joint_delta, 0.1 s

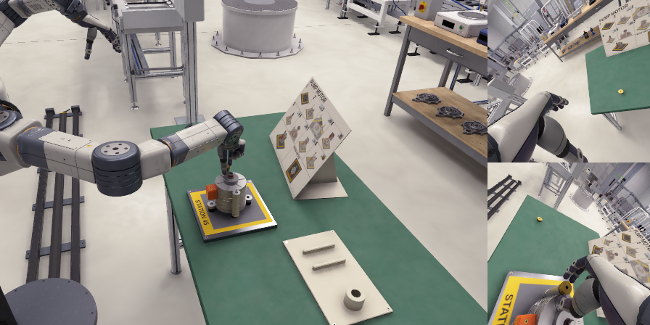R joints 101 73 -106 78 117 -56 -41, 579 -460 996, -1 0 -100, 78 62 -1, 32, tips 15 24 124, 24 70 125, 6 71 125, -10 40 66, -22 39 60. L joints 116 34 -79 110 83 -97 74, 495 85 1226, 0 0 -100, -100 0 0, 96, tips 15 12 123, 21 -106 124, 4 -106 125, -13 -107 122, -28 -104 102. Torso joints 693. Camera -127 -1220 1714, 60 58 -56, 71 -70 4

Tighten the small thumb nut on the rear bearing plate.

R453471554430572418324499t500500500i500500500m500500500r500500500l500500500 L501501500501501500501500
